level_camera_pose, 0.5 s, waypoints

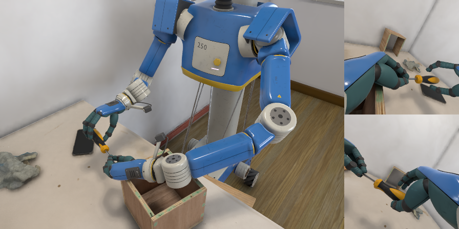R -248 578 660, -35 76 -55, -64 -62 -45, 45, tips 15 17 124, 24 77 125, 7 77 125. L -178 584 559, -53 38 76, 83 2 56, 0, tips 16 -40 124, 24 -49 125, 7 -52 125. Base. Camera 1443, 0 59 81, 100 0 0
R438645415465576445436438455045t500500500i500500500m500500500 L455646390447538576583502556000t500500500i500500500m500500500 B500500500

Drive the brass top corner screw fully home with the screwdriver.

R438646415441537428469407478045i500499500m500501499 L455648390447534577583500556000t501495499i499502499m499502498
